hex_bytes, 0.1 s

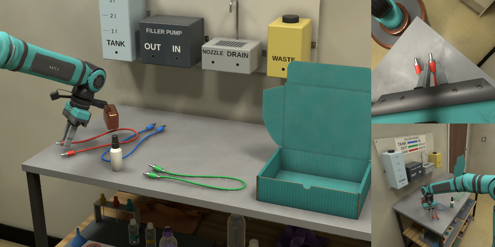R -403 776 1809, -38 90 -21, -48 0 88, 15. Base. Camera 809, -1 37 93, 100 2 0

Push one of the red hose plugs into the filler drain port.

8107F87C0800800800FFF800800800
